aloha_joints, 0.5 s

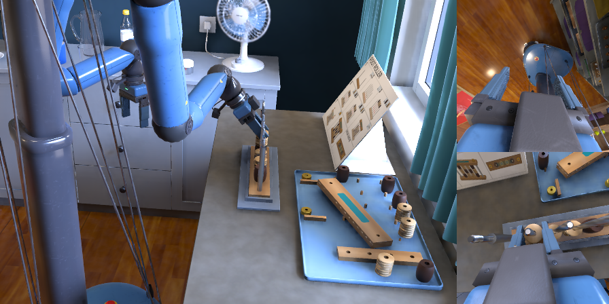R joints -33 8 92 -38 -87 71, 528 -91 120, 48 -42 -77, -65 -76 0, 37. L joints 6 -29 132 0 -103 0, 256 233 106, 0 0 -100, 10 -100 0, 94. Torso joints 785. Base. Camera -476 -1188 832, 55 69 -47, 80 -60 4
[0.104, -0.500, 2.302, 0.004, -1.800, -0.003, 1.00, -0.569, 0.133, 1.606, -0.662, -1.519, 1.243, 0.39, 0.785, 0.000, 0.000, 0.000]

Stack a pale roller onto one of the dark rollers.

[0.104, -0.500, 2.302, 0.004, -1.801, -0.003, 1.00, -0.570, 0.132, 1.606, -0.663, -1.518, 1.244, 0.55, 0.785, 0.000, 0.000, 0.000]
